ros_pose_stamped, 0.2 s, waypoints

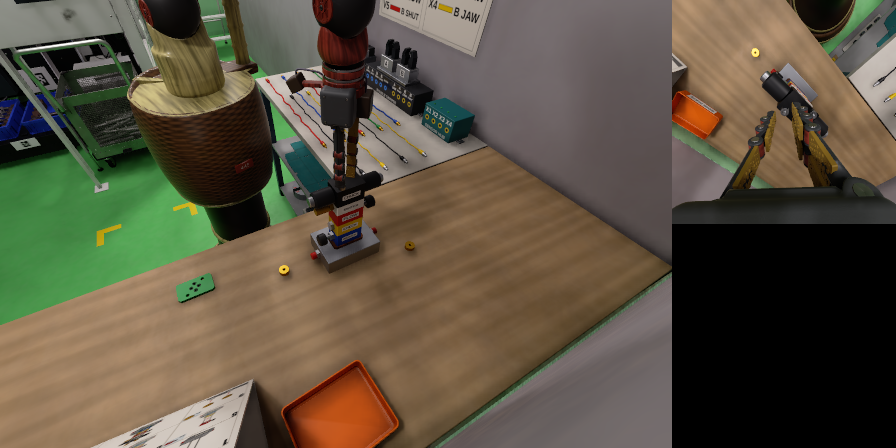R 603 23 276, 1 0 -100, -51 86 -1, 26. Base. Camera 937 -314 650, -48 46 -74, 69 72 0
pose: {position: {x: 0.6035, y: 0.0225, z: 0.2755}, orientation: {x: -0.267, y: 0.964, z: -0.003, w: 0.005}}
gripper: {position: 0.0265}
base: {forward: 0.0000, left: 0.0000, turn_left: 0.000}

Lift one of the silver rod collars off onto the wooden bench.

pose: {position: {x: 0.6020, y: 0.0223, z: 0.2589}, orientation: {x: -0.267, y: 0.964, z: 0.001, w: 0.003}}
gripper: {position: 0.0094}
